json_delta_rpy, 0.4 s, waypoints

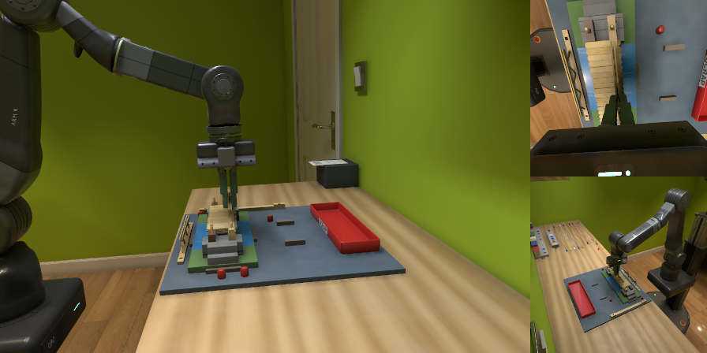R 530 -21 945, 0 0 -100, 100 0 0, 5. Base. Camera 529 -765 1148, 10 97 -21, 99 -11 -4

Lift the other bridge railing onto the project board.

{"arm": {"position": {"x": 0.1, "y": 0.1, "z": 20.9}, "grip": 0.00}}
